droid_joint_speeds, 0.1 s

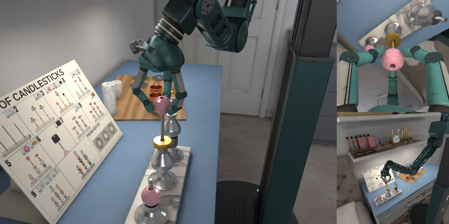R joints -74 33 91 -26 -92 -145, 267 469 1006, 0 0 -100, -86 -50 0, 38, tips 0 -28 151, 24 14 151, -24 14 151. Torso joints 757. Base. Camera 112 1040 1285, 21 -87 -45, -97 -24 1

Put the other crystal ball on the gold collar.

[0.01, -0.16, -0.27, -0.01, 0.39, 0.18, 0.84, 0.000, 0.000, 0.000, 0.000, 0.000, 0.000, 0.000, 0.000, 0.000, 0.000, 0.000, 0.000, 0.00]
